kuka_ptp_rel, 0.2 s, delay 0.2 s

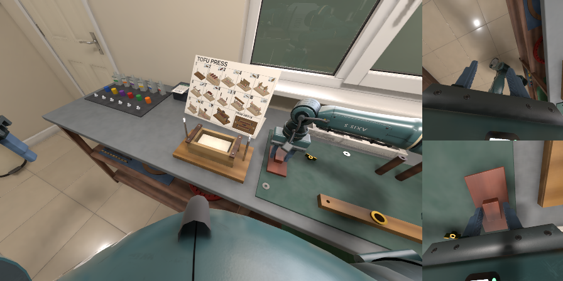R joints 79 64 -91 109 -98 81 -108, 424 -300 38, 0 0 -100, 44 90 0, 42. L joints 139 91 -118 116 -81 108 52, 328 429 218, -1 -1 -100, 42 -91 0, 60. Torso joints 349. Base. Camera 109 -6 478, 69 -6 -72, -8 -100 0

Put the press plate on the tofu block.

R: PTP_REL {A1 0.04, A2 -0.01, A3 0.04, A4 -0.02, A5 0.08, A6 0.10, A7 -0.03}
R: GRIP(1.8)
